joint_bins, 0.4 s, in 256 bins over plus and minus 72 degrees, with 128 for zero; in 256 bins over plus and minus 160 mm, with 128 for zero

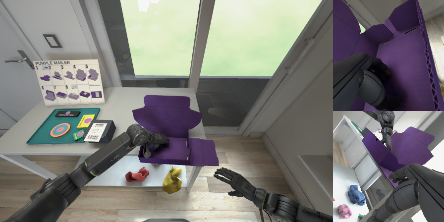R joints -48 76 -13 119 36 20 3, 291 -249 806, 35 36 -87, 60 63 50, 81, tips 17 -7 104, 18 90 104, 4 90 106, -11 92 102, -25 89 85. L joints 29 27 -50 102 -133 63 169, 457 27 814, 0 1 -100, -48 88 1, 44, tips 12 -12 104, 17 -69 104, 3 -68 104, -11 -71 102, -23 -72 92. Torso joints 742. Base. Head 0 45. Camera 130 -2 1415, 71 0 -71, 0 -100 0

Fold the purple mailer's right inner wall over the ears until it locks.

163 115 94 106 105 140 143 255 127 128 128 128 128 128 128 128 128 128 128 128 129 128 128 128 128 128 128 128 128 128 149 128 128 128 128 128 128 128 128 128 128 128 128 128 128 128 128 128 128 128 128 128
